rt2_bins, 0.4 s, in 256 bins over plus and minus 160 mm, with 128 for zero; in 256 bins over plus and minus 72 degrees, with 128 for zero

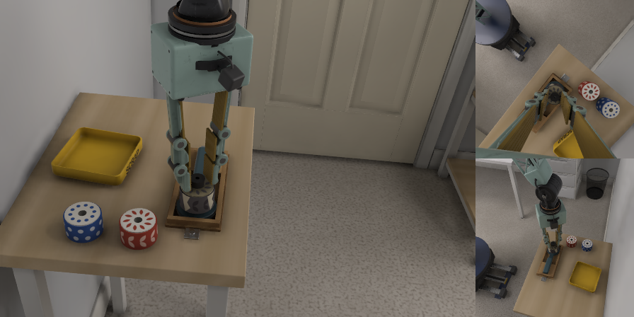R 849 -36 87, 0 0 -100, 86 51 0, 35. Camera 786 623 609, 0 -80 -60, -100 -5 7

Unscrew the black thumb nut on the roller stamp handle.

0 128 128 128 128 128 64 205
